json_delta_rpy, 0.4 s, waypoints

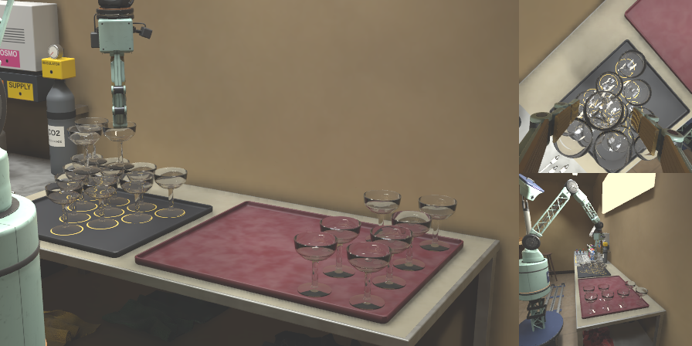R 737 146 1028, 1 0 -100, -83 -56 -1, 106. Base. Camera -1003 -1030 1459, 88 40 -27, 42 -91 1

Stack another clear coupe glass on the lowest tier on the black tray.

{"arm": {"position": {"x": -40.2, "y": -145.7, "z": 10.5}, "rotation": {"roll": -0.2, "pitch": 0.5, "yaw": 18.3}}, "base": {"forward": 0.0, "left": -0.1, "turn_left": 0.0}}
